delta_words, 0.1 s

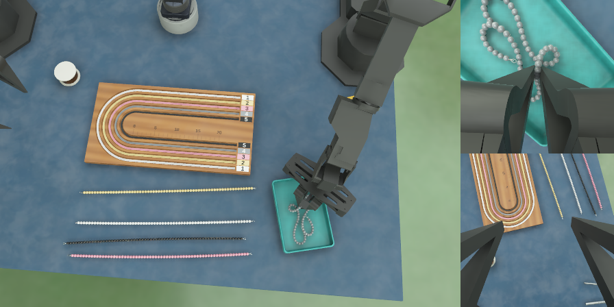R -364 603 256, 51 85 -14, -25 -1 -97, 66. L 162 850 134, -16 96 -25, -76 4 65, 4. Camera 875, 0 96 28, 100 0 0

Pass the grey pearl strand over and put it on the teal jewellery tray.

R tipaway 0 L right 0 tipaway 0 open 15
